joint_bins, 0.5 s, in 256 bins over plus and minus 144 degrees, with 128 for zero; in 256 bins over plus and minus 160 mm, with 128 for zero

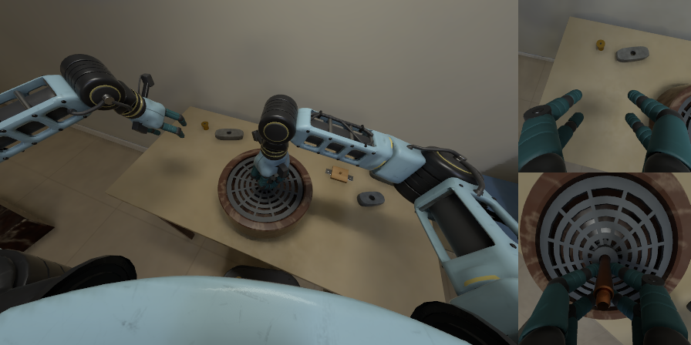R joints 73 17 -75 106 76 -101 138, 385 13 133, 1 3 -100, 60 -80 -2, 9, tips 18 -12 130, 19 13 130, -19 5 127, -19 -5 127. L joints 82 83 -75 123 -105 74 -50, 490 328 206, 48 -2 -88, -3 -100 0, 61, tips 19 39 131, 19 -38 131, -19 -39 131, -19 39 131. Torso joints 636. Base. Head 7 56. Camera 123 10 564, 55 7 -83, 12 -99 0

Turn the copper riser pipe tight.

127 127 128 128 127 127 142 38 128 102 142 128 164 152 128 158 149 128 99 149 128 128 128 128 128 128 128 140 128 128 128 128 128 128 128 128 128 128 128 128 129 128 128 128 128 128
